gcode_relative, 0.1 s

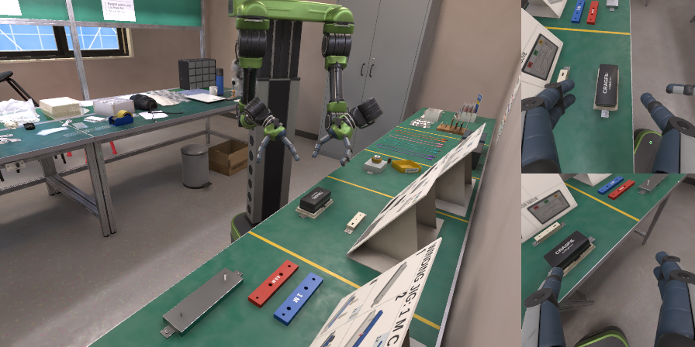R 469 -254 151, 74 -19 -65, -26 -97 0, 126, tips 0 -75 146, 12 74 147, -12 74 147. L 575 -97 176, 38 -60 -70, -86 -50 -4, 94, tips 0 56 146, 12 -55 147, -12 -55 147. Base. Camera 1439 -759 596, -82 37 -43, 39 92 5

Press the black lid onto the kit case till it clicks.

M2
